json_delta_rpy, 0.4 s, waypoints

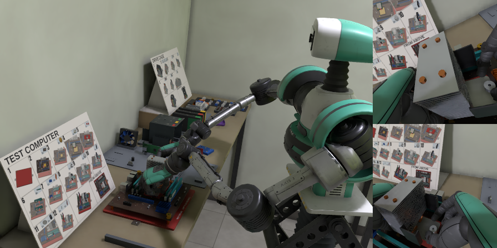R 489 -196 895, 11 64 -76, 99 -14 2, 11, tips 15 29 124, 15 65 126, 7 44 74, -10 41 66, -22 40 59. L 516 -97 863, 3 -14 -99, -100 0 -3, 4, tips 18 -34 107, 19 -60 109, 6 -45 62, -10 -43 56, -22 -42 51. Base. Camera 434 1057 1565, -1 -94 -35, -99 -3 10

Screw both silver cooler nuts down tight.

{"right": {"position": {"x": -0.3, "y": 0.4, "z": -0.1}, "thumb": {"thumb_x": 0.1, "thumb_y": -0.8, "thumb_z": 0.1}, "index": {"index_x": -0.1, "index_y": 0.1, "index_z": 0.0}, "middle": {"middle_x": 0.0, "middle_y": 0.0, "middle_z": 0.1}, "ring": {"ring_x": 0.0, "ring_y": -0.1, "ring_z": -0.6}, "little": {"little_x": 0.2, "little_y": 0.2, "little_z": -0.6}}, "left": {"position": {"x": -0.4, "y": 1.1, "z": -0.3}, "rotation": {"roll": -0.2, "pitch": 0.1, "yaw": -36.8}, "grip": 0.08, "thumb": {"thumb_x": 0.1, "thumb_y": 2.6, "thumb_z": 0.5}, "index": {"index_x": -0.2, "index_y": -2.8, "index_z": 0.1}, "middle": {"middle_x": 0.0, "middle_y": 0.8, "middle_z": 0.1}, "ring": {"ring_x": -0.9, "ring_y": 0.3, "ring_z": 0.1}, "little": {"little_x": 0.4, "little_y": 0.0, "little_z": 0.1}}, "base": {"forward": -0.1, "left": 0.0, "turn_left": 0.0}}
